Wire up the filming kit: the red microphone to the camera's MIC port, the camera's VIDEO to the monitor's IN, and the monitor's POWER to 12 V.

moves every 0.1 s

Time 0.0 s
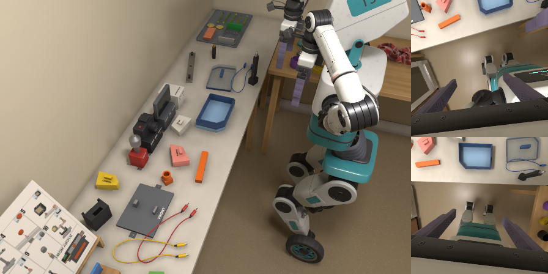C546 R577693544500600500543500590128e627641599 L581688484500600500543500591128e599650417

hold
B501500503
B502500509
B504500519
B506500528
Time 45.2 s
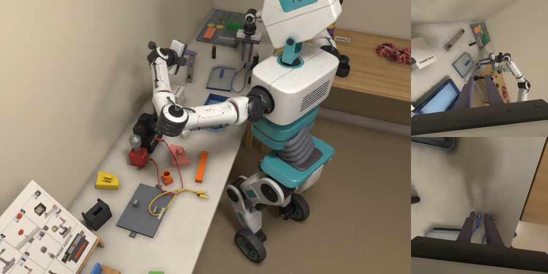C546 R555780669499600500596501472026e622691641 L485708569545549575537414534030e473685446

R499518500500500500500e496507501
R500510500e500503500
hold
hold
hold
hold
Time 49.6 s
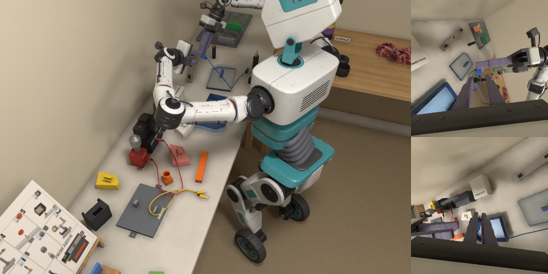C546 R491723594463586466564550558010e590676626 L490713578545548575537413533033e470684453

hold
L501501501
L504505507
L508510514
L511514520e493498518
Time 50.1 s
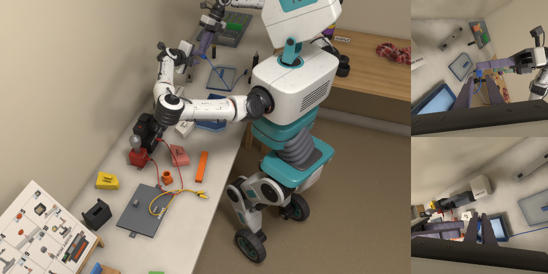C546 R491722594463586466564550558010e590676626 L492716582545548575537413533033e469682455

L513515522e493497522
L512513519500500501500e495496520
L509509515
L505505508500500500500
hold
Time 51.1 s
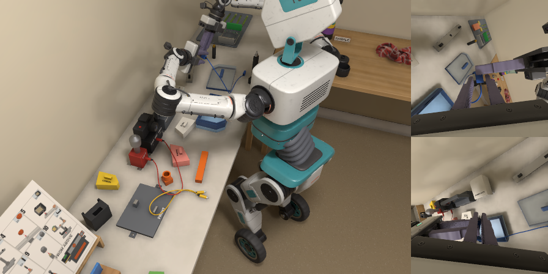C546 R491722594463586466564550558010e590676626 L497722590545549575538414533033e467681465

L500500500500500500467
hold
hold
hold
hold
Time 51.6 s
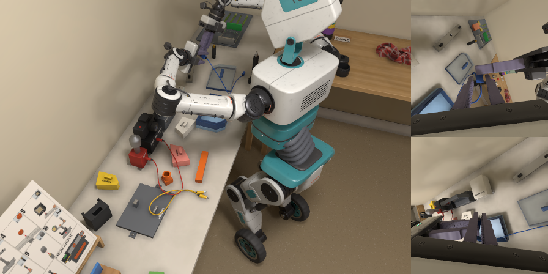C546 R491722594463586466564550558010e590676626 L497722590545549575538414533033e467681465

hold
hold
hold
hold
hold
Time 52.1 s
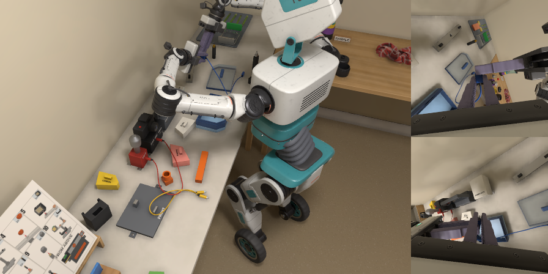C546 R491723594463586466564550558010e590676626 L497722590545549575538414533019e467681465

hold
R500499500500500500516
hold
hold
hold
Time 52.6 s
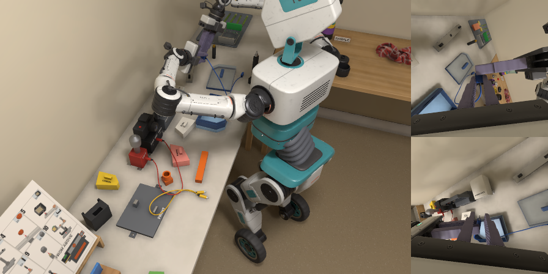C546 R491722594462586466564550558026e590676626 L497722590545549575538414533019e467681465

hold
hold
hold
hold
hold
hold
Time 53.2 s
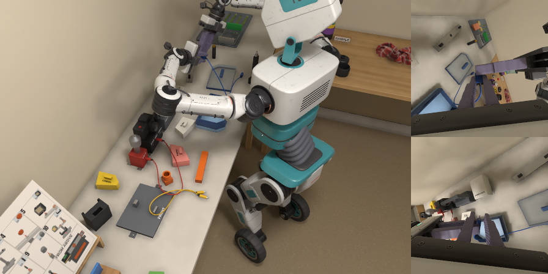C546 R491722594463586466564550558026e590676626 L497722590545549575538414533019e467681465

R504492503501501499500
R509482508501503499500
R515471515501505498500
R522468522502507497500 L499501499
R532480532504511495500 L495503493498498502500
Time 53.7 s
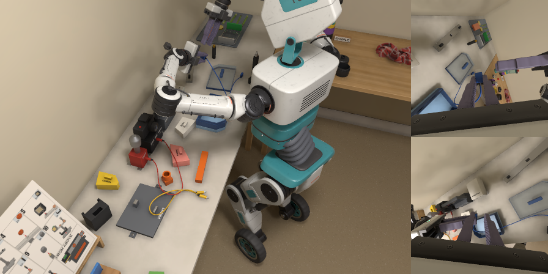C546 R500710602463589473571546553026e596670626 L496722590544549575538414534019e467681464

R540497540505515493500e535487507 L489505486495496505500
R543512544504517492500e537493509 L482509477491494509500
R543522543504518492500 L475514467487492512500
R542528543504518491500 L469521458483489515500
R542527542503517491500 L466528452480488517500
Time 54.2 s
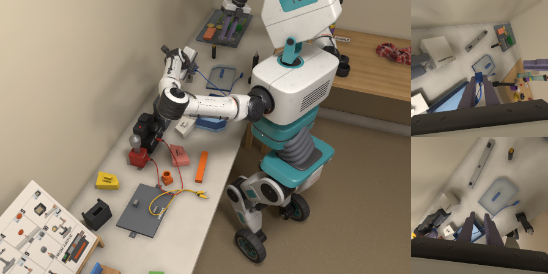C546 R523720626471595491591531528026e615668631 L484730572520572567547433558019e473675454

R543527542502517490500e526505506 L467535450477486517500
R543527542502517490500e523504504 L470542452475485517500
R543526542502517490500e521506504 L476549457475486515500
R543526542501518491500e519508504 L483554463476487513500e509465539
R542527541500518491500 L487552472479489510500e494485545
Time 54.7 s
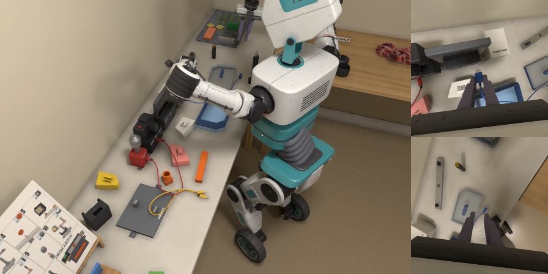C546 R547735649486599500599514496026e628672634 L471756549484594529541480589019e481658460

R542526540499517490500 L489547481484491508500e483505541
R538523536499515491500 L489540489488494505500e479517533
R533520530499513493500 L489534496492496503500e480522525
R522518520500510495500 L490526500495497502500e484521518
R512516510500506497500 L492520501497498501500e488518512
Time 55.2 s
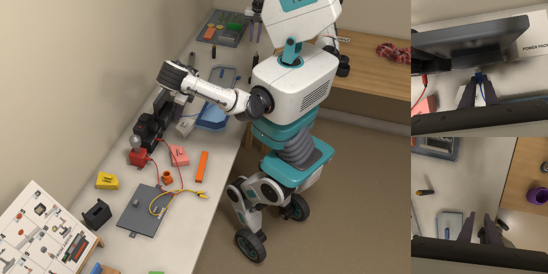C546 R564746665500600500596500472026e633677636 L465775545475596509533499594019e471666477

R505509504500502498500 L496511500e493511505
L499503500500499501500e498503502
Le500501500
hold
hold
hold
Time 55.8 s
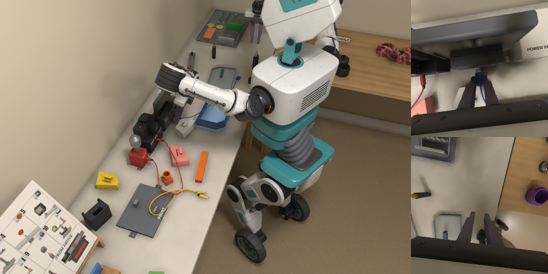C546 R565748666501600500596499471026e633678637 L465776545475596509532500595019e470669479

hold
L498499500
L497499501500501499500
L496500501
L495500502
L494500502
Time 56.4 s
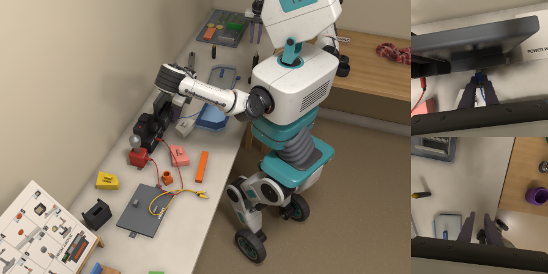C546 R565748666501600500596499471026e633678637 L463776546476597509533500595019e469669478

L493499503
L491499503500500502500
L489499504501500503500
L487499505
L485499505
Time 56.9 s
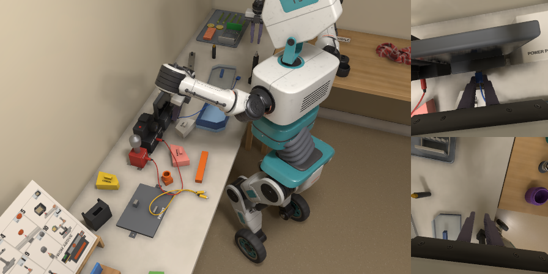C546 R565748666501600500596499471026e633678637 L462776546477597508533500594019e469670478

hold
hold
L488499504501499504500
hold
hold
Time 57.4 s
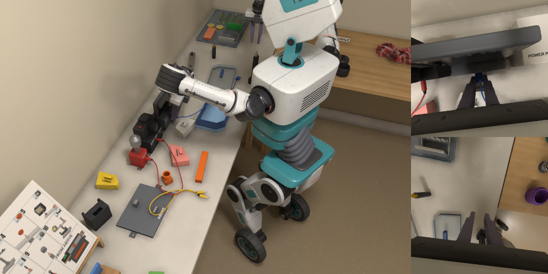C546 R565748666501600500596499471026e633678637 L461776546477597508532500595019e469670479

L493500502
L497500501501500502500
L499500500
L501500500
hold
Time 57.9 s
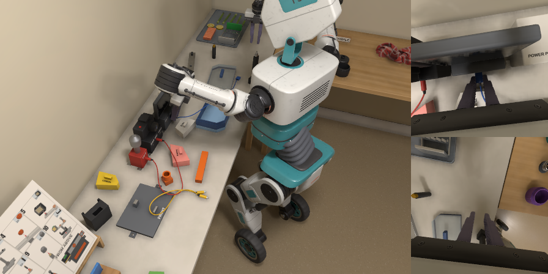C546 R565748666501600500596499471026e633678637 L461776546476597509532500595019e469669479

hold
L501500500500500500513
hold
hold
hold
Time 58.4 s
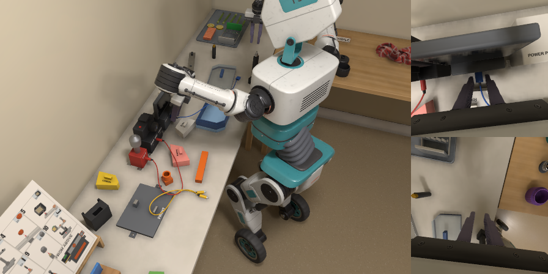C546 R565748666501600500596499471026e633678637 L462776546475597509532500595032e469669479

hold
hold
R500490500501501500500 L502491499500502500500
R500477500 L506480498499505499500
R498462498501502500500 L510468494499509498500
R493453493502503500500 L514461489499513497500
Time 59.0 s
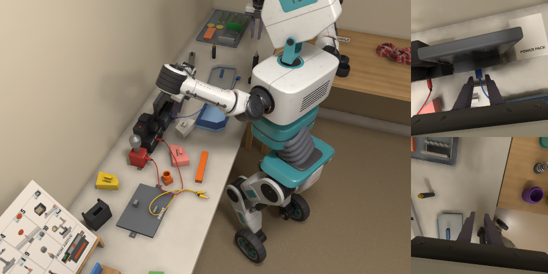C546 R564738666501600501595500469026e633675635 L464768545477597510539500592032e471667473

R481459479502503499500 L519457479498521496500
R471475467503504499500e477480491 L522457469496528495500
R471505466503504499500e481489495 L524459462495531495500
R476532472502503499500e485501500 L525462460495531496500
R484546480501502499500e489509504 L522468465495528496500
